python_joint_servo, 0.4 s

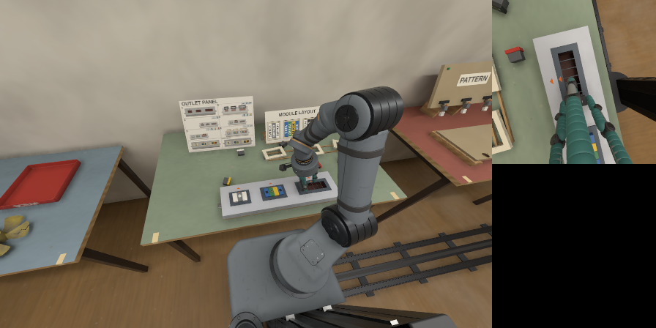R joints 66 -76 19 135 -47 41 91, 381 -201 97, 0 -34 -94, -87 -47 18, 52. Torso joints 753. Base. Camera 15 156 761, 62 -11 -78, -17 -99 0
arm.servo_j([1.153, -1.322, 0.339, 2.354, -0.815, 0.709, 1.586])
arm.gripper.move(0.052)
torso.move(0.753)
base.move(0.000, 0.000, 0.000)

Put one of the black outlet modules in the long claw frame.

arm.servo_j([1.254, -1.182, 0.363, 2.303, -0.935, 0.683, 1.467])
arm.gripper.move(0.047)
